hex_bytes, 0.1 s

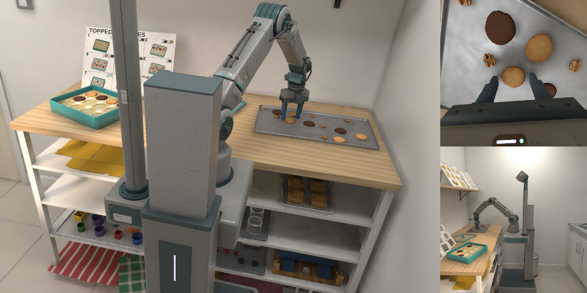R 335 604 1322, 0 100 0, 95 0 32, 60. Base. Camera 630, 3 50 86, 100 -6 0

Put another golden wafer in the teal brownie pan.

801803817800800800758800800800
